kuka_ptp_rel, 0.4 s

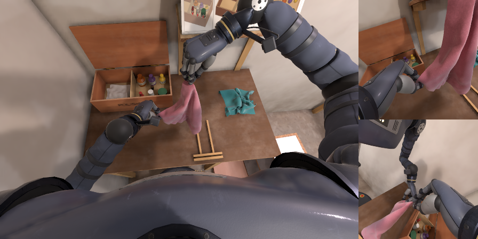R joints 59 45 -53 112 115 -75 -50, 398 -70 428, -8 27 -96, -31 91 28, 0, tips 15 37 125, 24 49 125, 7 49 126, -10 43 56, -22 42 51. L joints -5 27 -36 132 3 -65 54, 385 51 227, 8 -41 -91, -99 3 -10, 0, tips 14 -39 125, 24 -48 125, 6 -50 126, -10 -43 56, -22 -42 51. Torso joints 895. Base. Head -6 66. Camera 109 -6 783, 41 -4 -91, -10 -100 0

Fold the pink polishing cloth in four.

R: PTP_REL {A1 -1.95, A2 3.45, A3 0.07, A4 4.30, A5 -6.20, A6 7.89, A7 8.81}
L: PTP_REL {A1 1.95, A2 -0.13, A3 0.92, A4 1.54, A5 -0.86, A6 -4.88, A7 -0.45}
